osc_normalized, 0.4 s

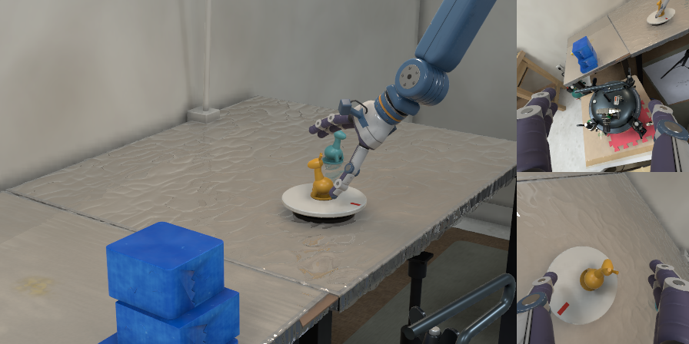R 698 -437 108, 57 -43 -70, -2 -86 51, 126, tips 0 -75 145, 12 74 147, -12 74 147. L 592 280 299, 63 -50 -60, -78 -46 -43, 126, tips 0 75 145, 12 -74 147, -12 -74 147. Camera 1124 1018 621, -19 -92 -34, -98 20 0

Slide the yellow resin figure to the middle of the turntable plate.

[0.023, 0.015, 0.019, -0.262, 0.209, 0.300, -1.00, 0.000, 0.000, 0.000, 0.000, 0.000, 0.000, 0.000, 0.000, 0.000, 0.000, 0.000, 0.000, 0.000, 0.000, 0.000, -1.00, 0.000, 0.000, 0.000, 0.000, 0.000, 0.000, 0.000, 0.000, 0.000]
